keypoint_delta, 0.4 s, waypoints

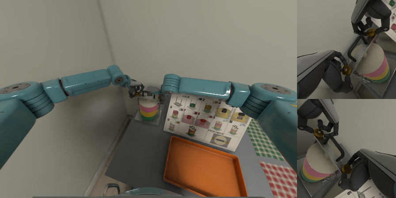R 76 435 416, 0 100 0, 2 0 100, 13, tips 17 27 107, 17 65 108, 6 45 64. L -74 439 459, 0 100 0, -56 0 -83, 17, tips 11 -24 107, 23 -69 108, 6 -44 72. Base. Head 0 46. Camera 629, 0 72 69, 100 0 0

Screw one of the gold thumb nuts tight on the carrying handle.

R500500500500501505500501496t500502499i501496498m500500500 L500500500510500514491500486t507494499i495508499m500500500 B500500500 E501500
